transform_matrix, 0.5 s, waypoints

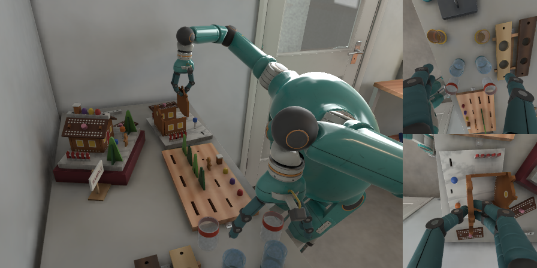R 466 -309 168, 5 1 -100, 96 29 5, 3, tips 0 -9 145, 12 11 146, -12 10 147. L 377 491 194, 1 0 -100, 100 -7 1, 126, tips 0 75 145, 12 -74 147, -12 -74 147. Base. Camera 594 865 652, -16 -85 -51, -99 17 3
right matrix: -0.287 0.956 0.053 0.466 0.958 0.287 0.011 -0.309 -0.005 0.054 -0.999 0.168; gripper: 0.003; thumb: 0.000 -0.009 0.145; index: 0.012 0.011 0.146; middle: -0.012 0.010 0.147
left matrix: 0.070 0.997 0.010 0.377 0.998 -0.070 -0.004 0.491 -0.003 0.010 -1.000 0.194; gripper: 0.126; thumb: 0.000 0.075 0.145; index: 0.012 -0.074 0.147; middle: -0.012 -0.074 0.147
base: 0.000 0.000 0.000

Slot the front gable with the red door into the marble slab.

right matrix: -0.286 0.957 0.054 0.466 0.958 0.286 0.011 -0.310 -0.005 0.054 -0.999 0.114; gripper: 0.000; thumb: 0.000 0.006 0.138; index: 0.012 0.000 0.142; middle: -0.012 -0.001 0.142
left matrix: 0.071 0.997 0.009 0.377 0.998 -0.071 -0.004 0.492 -0.003 0.010 -1.000 0.193
